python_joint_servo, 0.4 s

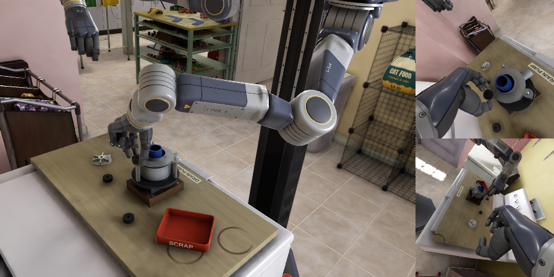R joints 68 93 -84 75 126 -84 -70, 480 -327 273, 0 0 -100, 22 98 0, 16, tips 17 25 107, 17 68 108, 6 43 74, -10 40 66, -22 39 60. L joints 12 64 -57 56 83 -82 -63, 555 1 144, 0 0 -100, 10 100 0, 29, tips 15 -25 124, 24 -68 125, 6 -69 125, -10 -40 65, -21 -39 59. Torso joints 724. Base. Camera 913 550 567, -64 -59 -49, -71 70 7
right.servo_j([1.190, 1.631, -1.458, 1.305, 2.206, -1.469, -1.224])
right.gripper.move(0.016)
right.move_thumb(0.017, 0.025, 0.107)
right.move_index(0.017, 0.068, 0.108)
right.move_middle(0.006, 0.043, 0.074)
right.move_ring(-0.010, 0.040, 0.066)
right.move_little(-0.022, 0.039, 0.060)
left.servo_j([0.214, 1.125, -0.988, 0.969, 1.446, -1.433, -1.103])
left.gripper.move(0.029)
left.move_thumb(0.015, -0.025, 0.124)
left.move_index(0.024, -0.068, 0.125)
left.move_middle(0.006, -0.069, 0.125)
left.move_ring(-0.010, -0.040, 0.065)
left.move_little(-0.021, -0.039, 0.059)
torso.move(0.724)
base.move(0.000, 0.000, 0.000)

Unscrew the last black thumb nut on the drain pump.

right.move_middle(0.006, 0.043, 0.075)
right.move_ring(-0.011, 0.040, 0.066)
right.move_little(-0.021, 0.039, 0.060)
left.servo_j([0.215, 1.120, -0.988, 0.971, 1.443, -1.431, -1.103])
left.gripper.move(0.028)
left.move_thumb(0.015, -0.025, 0.125)
left.move_index(0.024, -0.068, 0.126)
left.move_middle(0.006, -0.068, 0.125)
left.move_ring(-0.009, -0.040, 0.066)
left.move_little(-0.021, -0.039, 0.060)
